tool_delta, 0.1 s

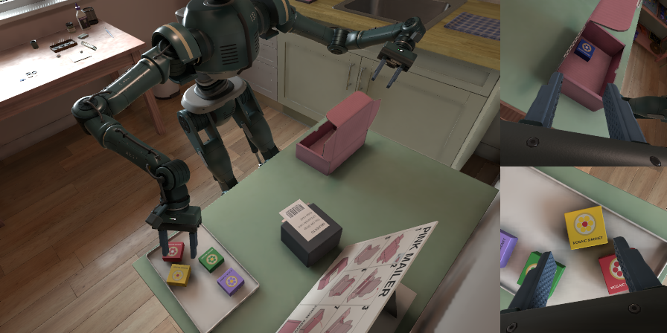R -227 708 410, -6 90 -43, -99 -1 12, 62. L 403 581 949, -57 52 -64, -82 -28 50, 44. Base. Camera 783, -5 71 70, 100 7 0

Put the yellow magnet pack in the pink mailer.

R507506504499501502500 L499500499501500504500 B500500500
